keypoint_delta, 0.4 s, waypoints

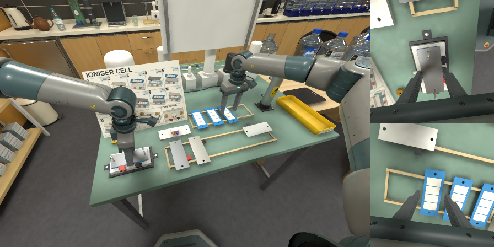R 232 493 588, 0 100 0, -94 0 -34, 66. L -220 493 304, -18 98 -4, 28 2 -96, 55. Base. Camera 1335, 0 71 70, 100 0 0

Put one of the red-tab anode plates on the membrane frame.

R500517501502500499502500499 L500503500497501511504501489 B500500500
